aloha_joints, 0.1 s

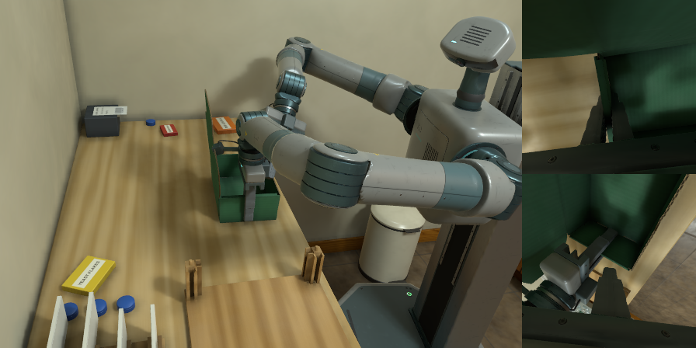R joints 103 39 -92 124 -92 46 -18, 543 21 131, 23 67 -71, -89 -14 -43, 0. L joints 105 21 -104 98 103 -80 82, 595 53 22, 0 0 -100, 13 -99 0, 9. Torso joints 522. Base. Camera 662 1001 711, -8 -86 -51, -100 6 7
[1.834, 0.369, -1.819, 1.714, 1.791, -1.388, 1.423, 0.07, 1.794, 0.678, -1.611, 2.160, -1.609, 0.804, -0.312, 0.00, 0.522, 0.000, 0.000, 0.000]

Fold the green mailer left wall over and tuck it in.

[1.831, 0.368, -1.822, 1.716, 1.786, -1.385, 1.425, 0.06, 1.748, 0.633, -1.646, 2.157, -1.738, 0.759, -0.206, 0.00, 0.522, 0.000, 0.000, 0.000]
